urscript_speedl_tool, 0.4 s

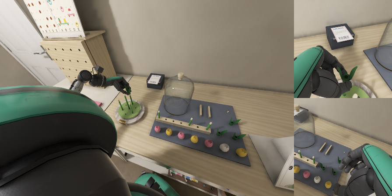R 359 216 74, -41 91 12, 29 0 96, 30, tips 15 24 125, 21 69 126, 4 70 125, -12 70 122, -28 72 109. L -145 359 433, 57 79 -23, -39 1 -92, 3, tips 16 -34 124, 16 -60 126, 7 -44 66, -10 -42 58, -21 -40 53. Base. Head 42 38. Camera 500, -7 70 72, 100 10 0

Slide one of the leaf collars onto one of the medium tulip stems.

speedl(in_tool([0.000, 0.000, 0.000, 0.00, 0.00, 0.00]), a=5) # right
rq_move(175) # right
set_thumb([0.000, 0.000, 0.000]) # right
set_index([0.000, 0.000, 0.000]) # right
set_middle([0.000, 0.000, 0.000]) # right
set_ring([0.000, 0.000, 0.000]) # right
set_little([0.000, 0.000, 0.000]) # right
speedl(in_tool([-0.010, 0.001, 0.018, 0.00, 0.00, 0.00]), a=5) # left
rq_move(255) # left
set_thumb([0.000, 0.000, 0.000]) # left
set_index([0.000, 0.000, 0.000]) # left
set_middle([0.000, 0.000, 0.000]) # left
set_ring([0.000, 0.000, 0.000]) # left
set_little([0.000, 0.000, 0.000]) # left
set_base([0.000, 0.000, 0.000])
set_head([0.00, 0.00])
